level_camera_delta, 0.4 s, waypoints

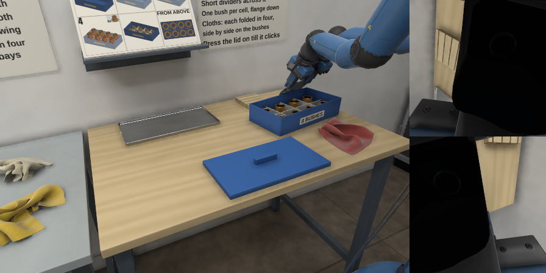R 442 370 1201, -26 87 42, -45 -50 75, 6. L 344 370 1141, -25 87 43, 45 50 -74, 3. Base. Camera 500, -2 47 88, 100 5 0

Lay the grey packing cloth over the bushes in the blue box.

R536534440495500497501 L536532440494500496497 B500500500
